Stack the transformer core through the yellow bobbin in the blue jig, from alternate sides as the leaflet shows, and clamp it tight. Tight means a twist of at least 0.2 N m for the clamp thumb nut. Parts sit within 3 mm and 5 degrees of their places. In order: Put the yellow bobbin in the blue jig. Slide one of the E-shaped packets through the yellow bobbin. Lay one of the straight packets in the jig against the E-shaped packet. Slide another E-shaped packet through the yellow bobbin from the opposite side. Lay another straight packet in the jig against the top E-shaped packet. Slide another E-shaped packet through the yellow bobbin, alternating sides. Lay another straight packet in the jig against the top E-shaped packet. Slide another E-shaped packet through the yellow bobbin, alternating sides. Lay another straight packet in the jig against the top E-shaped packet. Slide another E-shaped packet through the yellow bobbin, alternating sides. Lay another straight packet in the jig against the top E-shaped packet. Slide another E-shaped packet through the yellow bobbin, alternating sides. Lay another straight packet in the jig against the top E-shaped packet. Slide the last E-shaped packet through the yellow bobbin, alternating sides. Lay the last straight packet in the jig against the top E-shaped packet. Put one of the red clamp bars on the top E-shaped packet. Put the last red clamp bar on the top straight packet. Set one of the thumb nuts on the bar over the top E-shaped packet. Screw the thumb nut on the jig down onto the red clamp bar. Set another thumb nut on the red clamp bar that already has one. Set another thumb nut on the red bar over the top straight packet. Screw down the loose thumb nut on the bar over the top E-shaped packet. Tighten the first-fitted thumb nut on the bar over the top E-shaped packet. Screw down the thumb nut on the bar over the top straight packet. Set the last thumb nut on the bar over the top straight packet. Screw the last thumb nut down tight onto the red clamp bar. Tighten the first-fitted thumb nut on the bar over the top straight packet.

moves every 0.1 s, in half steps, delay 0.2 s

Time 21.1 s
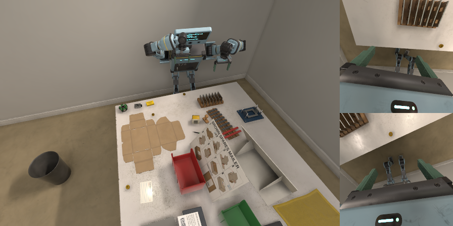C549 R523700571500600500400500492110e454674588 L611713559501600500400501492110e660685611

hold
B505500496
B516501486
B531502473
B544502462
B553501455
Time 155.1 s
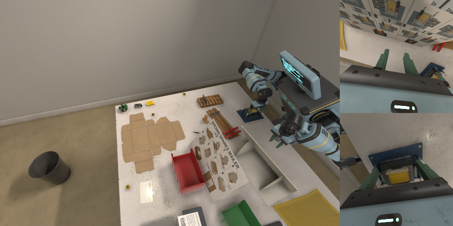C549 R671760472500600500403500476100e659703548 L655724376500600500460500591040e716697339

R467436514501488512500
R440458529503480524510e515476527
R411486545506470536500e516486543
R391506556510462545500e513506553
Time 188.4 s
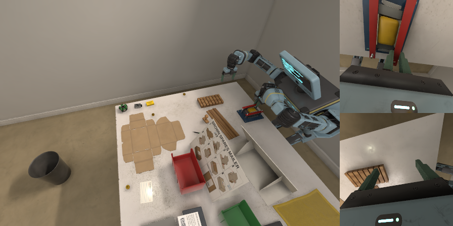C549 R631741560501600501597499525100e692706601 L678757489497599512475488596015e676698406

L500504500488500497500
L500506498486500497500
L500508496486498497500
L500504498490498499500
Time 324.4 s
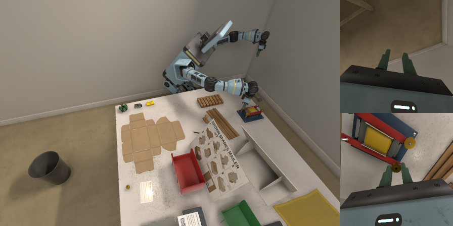C549 R650757483499600499443499418025e578709506 L739742665500600500539500592034e674704701

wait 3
R500502498
R500504498
R500506500
R500508500
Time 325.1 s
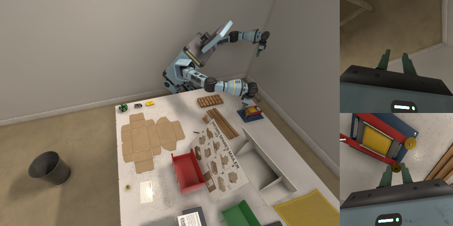C549 R650758483499600499443499418025e577710505 L740742665500600500539500592034e674704701

R500508500
R500506500500508500500
R500504498500548500500
R502506500500592500500
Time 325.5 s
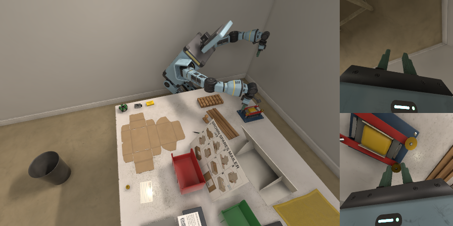C549 R650760483499600499443499418025e577711505 L740742665500600500539500592034e674704701

R500506498500610500500
R500506498500614500500
R500506498500616500500
R500506498500618500500e500496500
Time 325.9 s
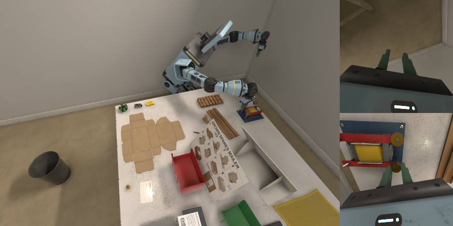C549 R650760483499600499408499461025e577711505 L739742665500600500539500592034e674704701

R500506498500618500500
R500506498500616500500
R500506498500616500500
R500506498500616498500
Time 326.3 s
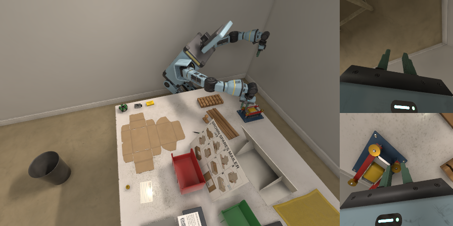C549 R650760483499600499411500546024e577710506 L739742665500600500539500592034e674704701

R498506498500616498500
R498506500502616500500e496490500
R498506500502616502500
R498506500502616502500
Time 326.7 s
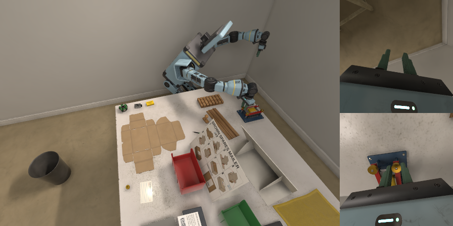C549 R650760483500600499478501597025e577710505 L740742665500600500539500592034e674704701

R498506500502616500500
R498506500502616500500
R498506500502614500500
R498504502502614500500
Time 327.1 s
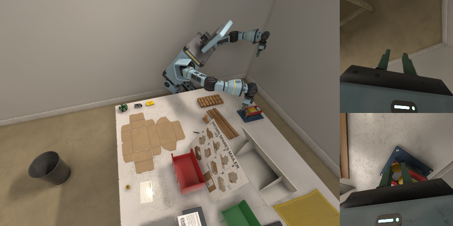C549 R650760483500600499561501580024e577708506 L740742665500600500539500592034e674704701

R500504502502616500500
R500506502502614500500
R500506502502614500500
R500506502502614500500
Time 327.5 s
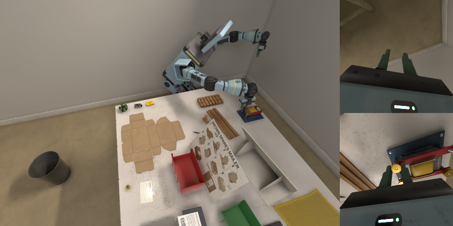C549 R650760482500600499600500505024e577708506 L740742665500600500539500592034e674704701

R500504502502614500500e498492502 Le500502500
R500504502502616500500
R500504502502616500500
R502504502502608500500
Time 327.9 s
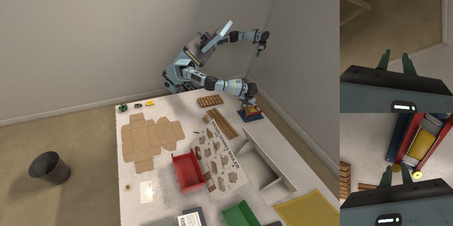C549 R650760483500600499568499427024e577707506 L739742665500600500539500592034e674704701

R502504500502564500500
R502504500502522500500
hold
hold
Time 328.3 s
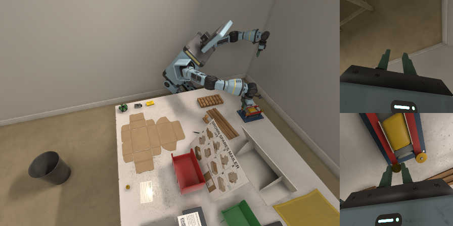C549 R650760483499600499503499400024e577706506 L739742665500600500539500592034e674704701

R502506500500500500510
R502506500500500500507
hold
hold
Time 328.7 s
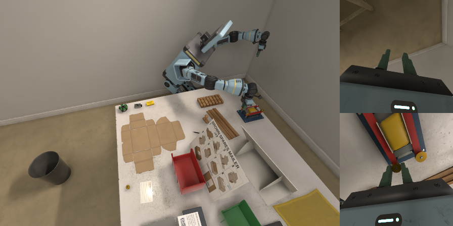C549 R650760483499600499501499400030e577706506 L739742665500600500539500592034e674704701

R500498502500492498500
R500498500500452500500
R500498498500408500500
R500500500500388500500
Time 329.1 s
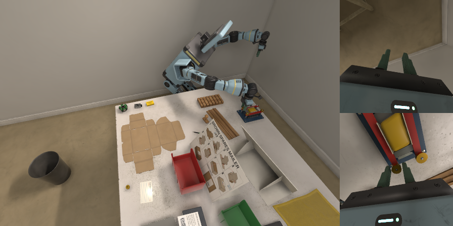C549 R650761483499600499502499400031e577706506 L740742665500600500539500592034e674704701

R498500500500386500500
R498500500500386500500
R500500500500386500500e500500498
R500500500498384500500
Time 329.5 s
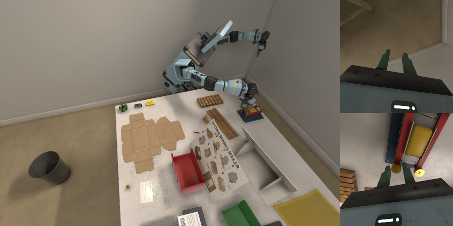C549 R650760483500600499564500423031e577707506 L740742665500600500539500592034e674704701

R502500500498384500500
R500502500500386500500
R500500500500386500500
R498500500500384500500
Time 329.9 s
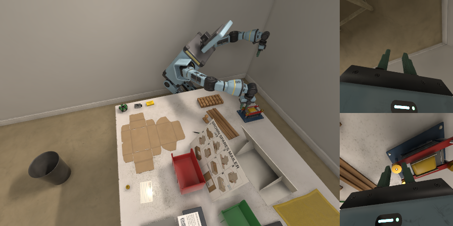C549 R650761483500600499599501511031e577708506 L739742665500600500539500592034e674704701

R500500500500386500500
R500500500500386500500
R500500500500386498500e500496498
R500500500500386498500
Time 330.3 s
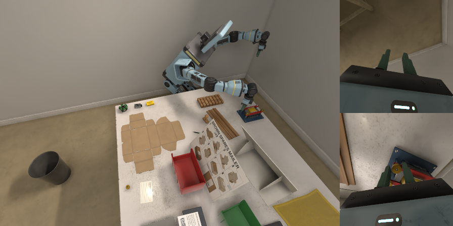C549 R650761483499600500555501583031e577709505 L739742665500600500539500592034e674704701

R500498500498386500500
R500500500498386500500
R500500500500384500500
R500500500500386500500
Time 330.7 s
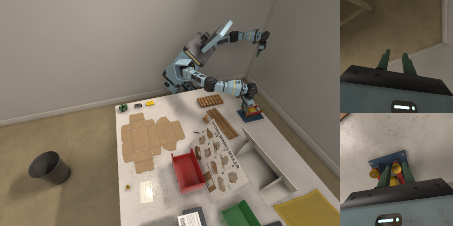C549 R650760483500600499473501596031e577709505 L739742665500600500539500592034e674704701

R500500500500386500500
R500500500500384500500
R500502498500384500500
R500502500500386500500
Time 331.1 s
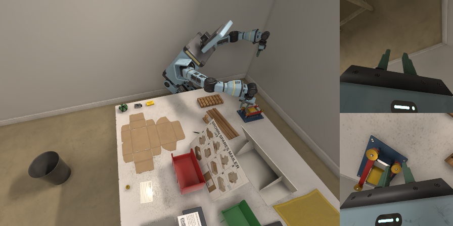C549 R650760483500600499409500540031e577710505 L740742665500600500539500592034e674704701

R500500500498386500500e498494500
R500500500498384500500
R500498500500392500468
R500500500500434500500
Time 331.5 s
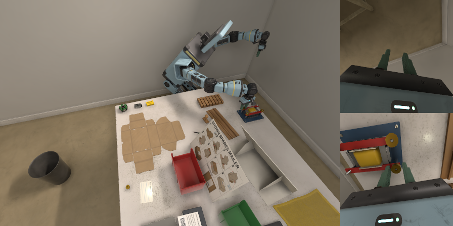C549 R650761483500600499410499456031e577711505 L740742665500600500539500592034e674704701

R500500500500478500500
hold
R500500500500508500500
R500500500500548500500
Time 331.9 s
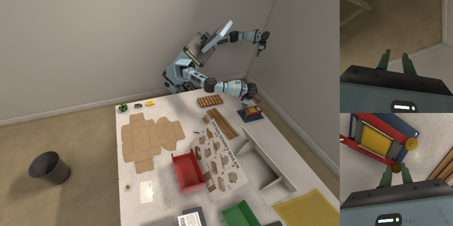C549 R650760483500600499444499417025e577711505 L740742665500600500539500592034e674704701

R498500500500592500500
R498500500502610500500
R498500500502614500500
R500500500502614500500
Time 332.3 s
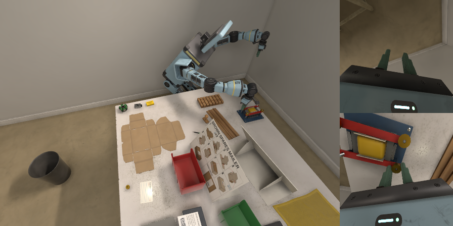C549 R650760483500600499418499442025e577711505 L740742665500600500539500592034e674704701

R500500500502614500500
R498500500500614500500e498490500
R498500500500616500500
R498500500500616500500
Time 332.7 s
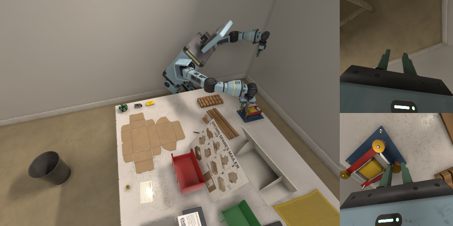C549 R650760483500600499403500524025e577711505 L740742665500600500539500592034e674704701

R498500500502614500500
R498500500502614500500
R498500500502614500500
R498500500502614500500
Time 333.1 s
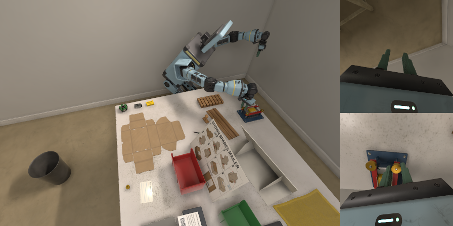C549 R650761483500600499457501590025e577710505 L740742665500600500539500592034e674704701

R498500500502614500500
R498500500502614502500
R498500500502614500500e502492504 Le500502500
R498500500502614500500
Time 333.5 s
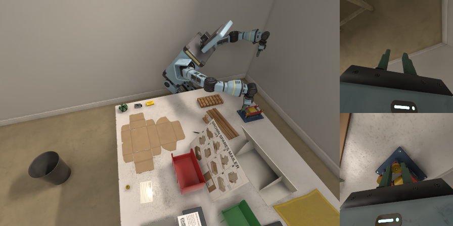C549 R650761483500600499541501591025e576709505 L740742665500600500539500592034e674704701

R498500500502614500500
R498500500502614500500
R498500500502616500500
R500500500500616500500
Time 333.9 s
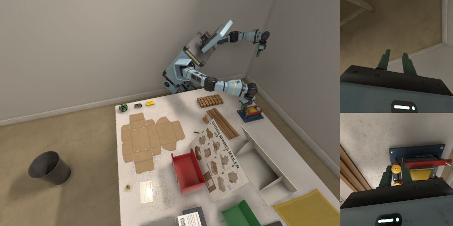C549 R650761483500600499596501528025e577708506 L740742665500600500539500592034e674704701

R500500500500614500500
R500500500500614500500e500490502 Le500502500
R498500500502614500500
R500500500502612500500
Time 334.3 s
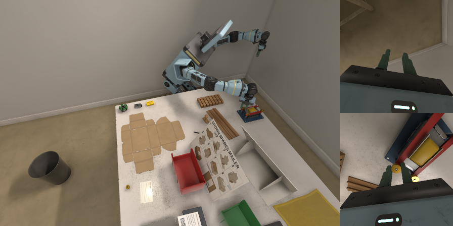C549 R650761483500600499583500444025e577708506 L740742665500600500539500592034e674704701

R500500500500606500500
R500500500500566500500
R500500500500524500500
hold
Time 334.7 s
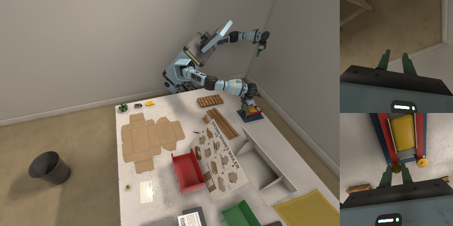C549 R650761483500600499523499403025e577706506 L740742665500600500539500592034e674704701

hold
R500500500500500500510
R500500500500500500507
hold
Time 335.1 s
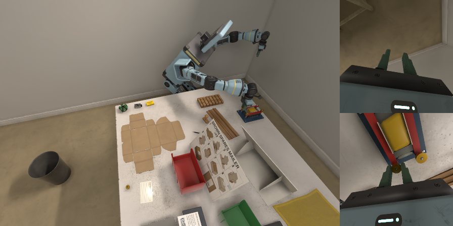C549 R650761483500600499503499400025e577706506 L740742665500600500539500592034e674704701

hold
R500500500500492500500
R500500500500452500500
R500500500500408500500
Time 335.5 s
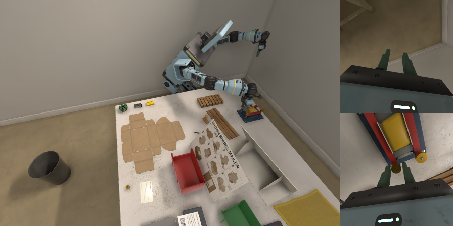C549 R650761483500600499504499400032e577706506 L740742665500600500539500592034e674704701

R500500500500388500500
R498502500500386500500
R500500500500386500500
R500500500498386500500e500498500 Le500502500
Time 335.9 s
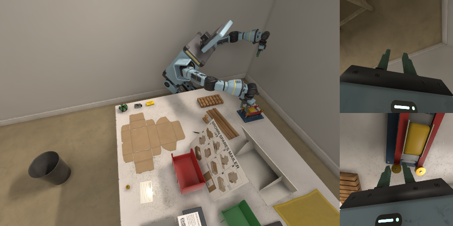C549 R650761483500600500566500425032e577707506 L740742665500600500539500592034e674704701

R500500500498384500500
R500500500500386500500
R500500500500386500500
R500500500500386500500
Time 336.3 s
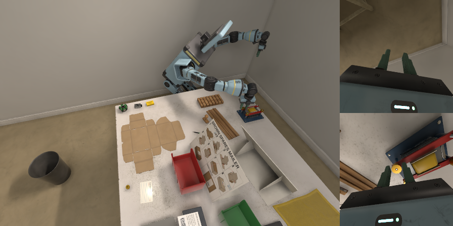C549 R650761483500600499600500502032e577708506 L740742665500600500539500592034e674705701

R500500500500386500500
R500500500500384500500
R500500500498384498500
R500500500500386498500
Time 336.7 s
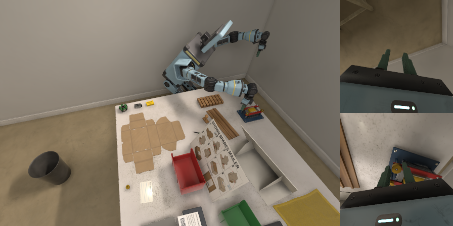C549 R650761483499600500563501577032e577709506 L740742665500600500539500592034e674705701

R500500500500386500500e498494502
R500500500498386500500
R500498500498386500500
R500502500500386500500
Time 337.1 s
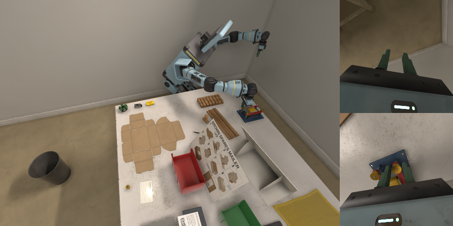C549 R650761483500600499481501598032e577709505 L740742665500600500539500592034e674704701

R500500500500386500500
R500500500500386500500
R500500500500386500500
R500502500500386500500
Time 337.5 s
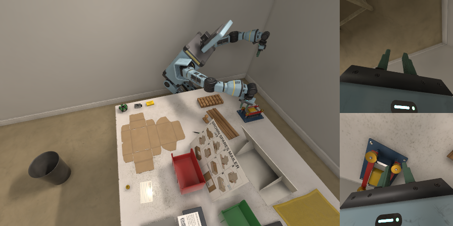C549 R650761483500600499418500558032e576710505 L740742665500600500539500592034e674704701

R500500500500386500500
R500500498498386500500
R500500500498386500500
R500500500500394500468
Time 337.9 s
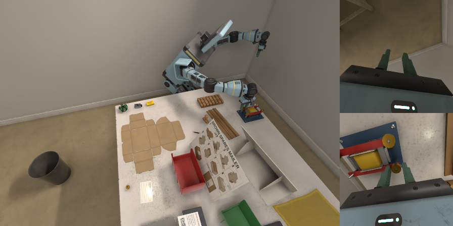C549 R650761483500600500406500465032e577711505 L740742665500600500539500592034e674704701

R500500500500434500500
R500500500500476500500
hold
R500500500500508500500
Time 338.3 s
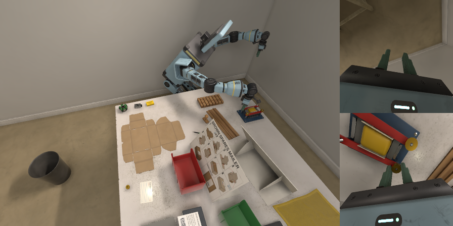C549 R650761483500600500444500417024e577712505 L740742665500600500539500592034e674704701

R500500500500550500500
R500500500500592500500e498492500
R500500500500610500500
R500500500500614500500
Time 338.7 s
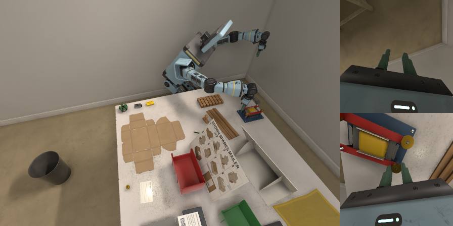C549 R650761483500600499425500433024e577712505 L740742665500600500539500592034e674704701

R498500500502614500500
R498500500502614500500
R498500500502614500500
R500500500502614500500
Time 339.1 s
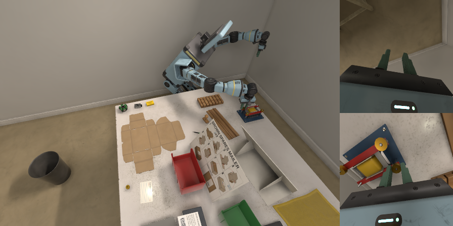C549 R650761483500600499401500513024e576711505 L740742665500600500539500592034e674705701

R498500500502614500500e500494500
R498500500500614500500
R498500500500614502500
R498500500502616500500
